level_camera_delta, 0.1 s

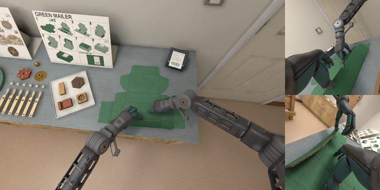R 94 785 207, -1 100 6, -100 -1 -1, 68, tips 14 -14 122, 17 106 124, 5 33 83, -9 30 78. L -52 720 152, 27 91 32, -58 42 -70, 48, tips 4 -17 124, 21 -80 125, 4 -80 125, -12 -81 122. Base. Head 0 69. Camera 1617, 0 93 36, 100 0 0

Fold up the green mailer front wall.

R503513492498499499485t503503501i503498501m500500500r500500500 L488506473506487498502t502502500i500500500m500500500r500500500 B500500500 E501500
